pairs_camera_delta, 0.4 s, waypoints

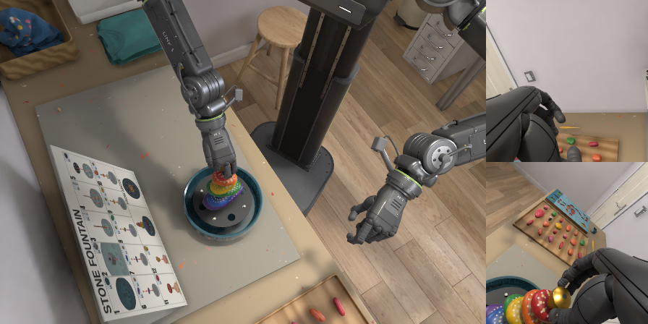R -43 8 902, -5 48 88, 38 82 -42, 23, tips 12 21 105, 20 57 105, 6 56 105, -8 35 48, -18 34 43. L 200 127 733, -56 51 65, 28 -62 73, 20, tips 13 -16 91, 14 -62 91, 5 -37 62, -9 -34 56, -18 -33 50. Base. Camera 1068, 7 -47 -88

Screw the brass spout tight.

R: position x=+0 y=+0 z=+0 rotation rx=+0.7 ry=-3.6 rz=-6.7 grip=+14 thumb thumb_x=+1 thumb_y=-7 thumb_z=+0 index index_x=+0 index_y=+6 index_z=+0 middle middle_x=+0 middle_y=+8 middle_z=+0 ring ring_x=+0 ring_y=-1 ring_z=+3 little little_x=+0 little_y=-1 little_z=+3 | L: position x=+0 y=+0 z=+0 grip=+1 thumb thumb_x=+0 thumb_y=+1 thumb_z=+0 index index_x=+0 index_y=+1 index_z=+0 middle middle_x=+0 middle_y=+0 middle_z=+0 ring ring_x=+0 ring_y=+0 ring_z=+0 little little_x=+0 little_y=+0 little_z=+0 | base forward=+0 left=+0 turn_left=+0.0
